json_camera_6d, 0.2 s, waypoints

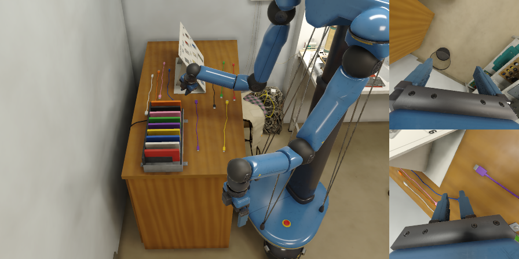R -53 -219 1824, -21 34 91, 63 77 -14, 25. L 139 288 1136, 1 73 68, 42 61 -67, 94. Base. Camera 1915, -1 -73 -68
{"right": {"position": [-0.053, -0.219, 1.824], "rotation": [0.751, -0.541, 0.378, 0.625, 0.767, -0.144], "gripper": 0.025}, "left": {"position": [0.139, 0.288, 1.136], "rotation": [0.908, -0.295, 0.299, 0.420, 0.614, -0.669], "gripper": 0.094}, "base": [0.000, 0.000, 0.000]}

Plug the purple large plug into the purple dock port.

{"right": {"position": [-0.048, -0.219, 1.824], "rotation": [0.844, -0.421, 0.333, 0.503, 0.837, -0.217], "gripper": 0.025}, "left": {"position": [0.139, 0.288, 1.136], "rotation": [0.908, -0.295, 0.299, 0.420, 0.614, -0.669], "gripper": 0.094}, "base": [0.000, 0.000, 0.000]}
